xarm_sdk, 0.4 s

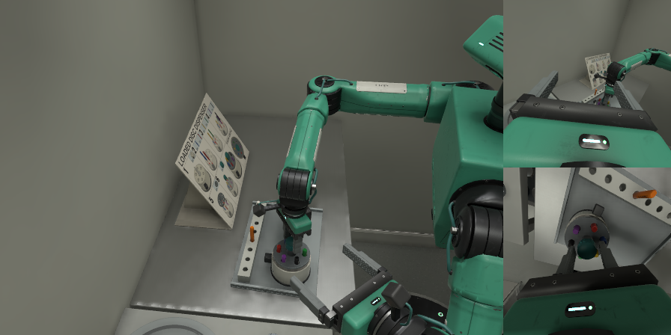R 470 148 931, 0 0 -100, 65 -76 0, 46. L 357 428 1217, 80 -59 -7, -60 -80 -3, 110. Base. Camera 330 859 1777, 26 -73 -63, -95 -31 -2
right.set_servo_cartesian([470.1, 148.5, 930.6, -179.9, 0.2, 40.6])
right.set_gripper_position(355)
left.set_servo_cartesian([357.4, 427.8, 1216.8, -157.4, -85.6, -59.1])
left.set_gripper_position(850)
base.move(0.0, 0.0, 0.0)

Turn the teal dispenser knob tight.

right.set_servo_cartesian([469.5, 148.7, 930.6, -179.7, 0.2, 92.8])
left.set_servo_cartesian([357.5, 427.6, 1216.8, -156.3, -85.6, -60.2])
base.move(-0.1, 0.1, 0.0)
